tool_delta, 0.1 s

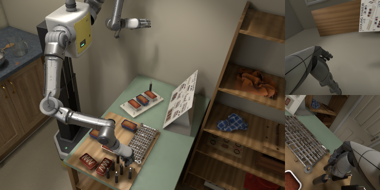R -17 1173 764, 0 100 0, 98 0 -18, 10, tips 16 37 134, 25 62 135, 7 64 136, -11 57 131. L 42 730 1573, 53 37 76, -84 35 42, 104, tips 9 10 133, 25 -112 135, 6 -113 135, -11 -113 131. Camera 1245, 4 66 75, 100 -7 0

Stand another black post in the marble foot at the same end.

R500499481500500500490t501519494i498488495m500493497r500501500 L500500500
